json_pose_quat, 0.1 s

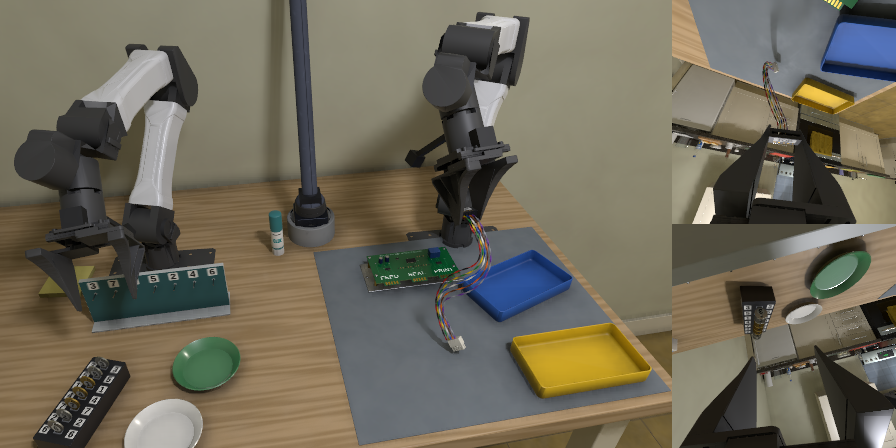R 300 -322 133, 75 14 -65, -11 99 9, 75. L 270 221 207, 63 13 -76, -25 97 -4, 33. Camera 884 -56 650, -81 10 -58, 13 99 0
{"right": {"position": [0.300, -0.322, 0.133], "rotation": [0.414, -0.029, 0.908, 0.063], "gripper": 0.075}, "left": {"position": [0.270, 0.221, 0.207], "rotation": [0.343, -0.123, 0.931, 0.025], "gripper": 0.033}}

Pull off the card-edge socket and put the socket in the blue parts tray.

{"left": {"position": [0.252, 0.252, 0.228], "rotation": [0.318, -0.124, 0.940, 0.025], "gripper": 0.023}}
